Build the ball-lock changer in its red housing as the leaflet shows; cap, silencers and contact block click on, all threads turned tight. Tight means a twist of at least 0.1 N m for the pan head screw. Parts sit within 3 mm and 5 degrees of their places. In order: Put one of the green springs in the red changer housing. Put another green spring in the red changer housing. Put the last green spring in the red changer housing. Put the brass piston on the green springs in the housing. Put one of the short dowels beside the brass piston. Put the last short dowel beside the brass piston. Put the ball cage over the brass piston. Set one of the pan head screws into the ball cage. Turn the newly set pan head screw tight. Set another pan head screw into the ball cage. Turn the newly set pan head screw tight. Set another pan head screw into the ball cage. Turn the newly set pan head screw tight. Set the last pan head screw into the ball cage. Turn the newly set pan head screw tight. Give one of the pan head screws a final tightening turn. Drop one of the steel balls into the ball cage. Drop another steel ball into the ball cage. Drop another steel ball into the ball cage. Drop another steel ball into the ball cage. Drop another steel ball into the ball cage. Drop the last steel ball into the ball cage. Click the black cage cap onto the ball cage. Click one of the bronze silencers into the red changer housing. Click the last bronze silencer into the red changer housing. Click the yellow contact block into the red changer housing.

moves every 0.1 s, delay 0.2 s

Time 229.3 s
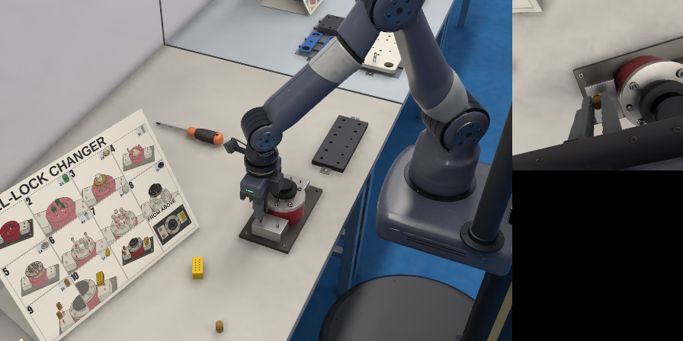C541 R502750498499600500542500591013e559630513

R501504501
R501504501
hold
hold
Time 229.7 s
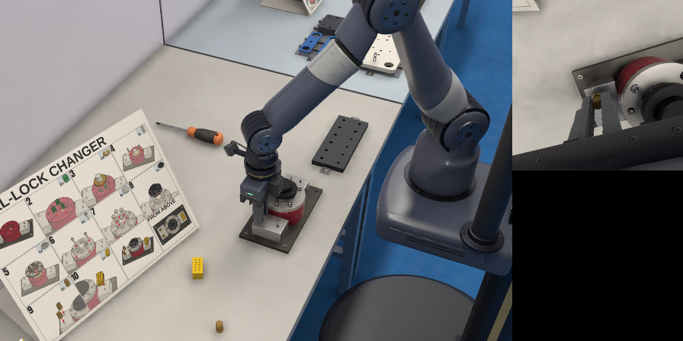C541 R502752498499600500542500591013e557631513

R501501501
R501503501
R501504501
R501505500
R501506500
R501507501
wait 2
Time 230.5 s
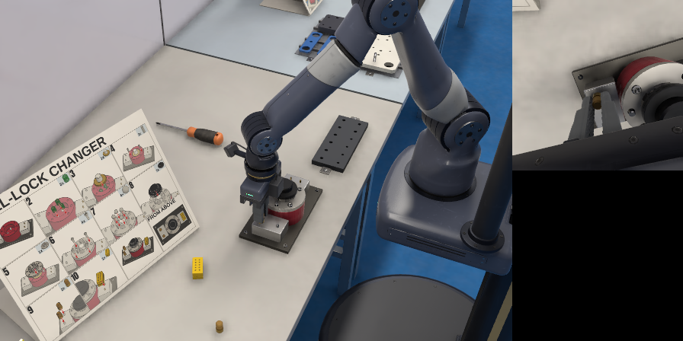C541 R502752498499600500542500591013e557631513

R501502501
R501498501
hold
R501497501
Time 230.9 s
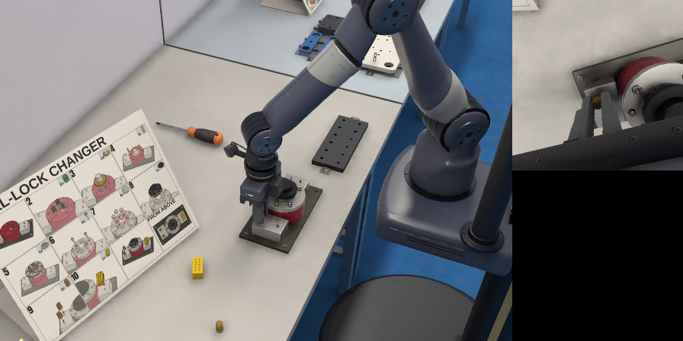C541 R502752498499600500542500591013e557631513

hold
hold
R501499501
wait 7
R501499501500500500510
R501499501500500500508
hold
hold
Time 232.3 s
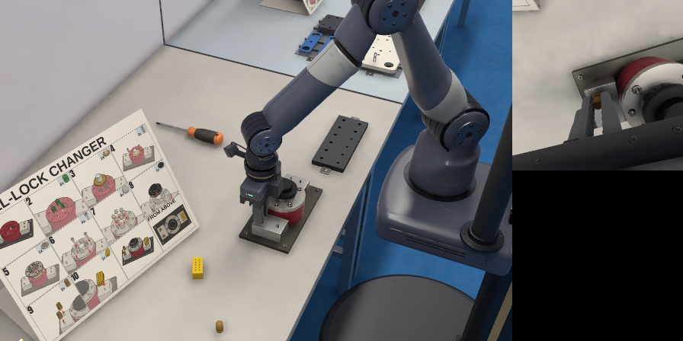C541 R502752498499600500542500591016e557631513

R501498500
R501489500
R500480497500500501510
R495479484
R491483469
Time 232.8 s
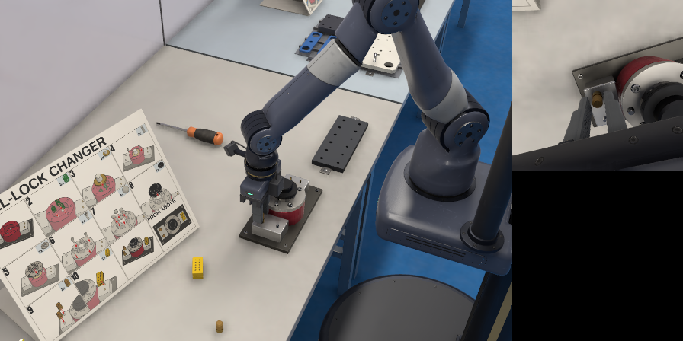C541 R502751498499600500542500591021e558630513

R487493458
R486501453
R485505452
R485506452
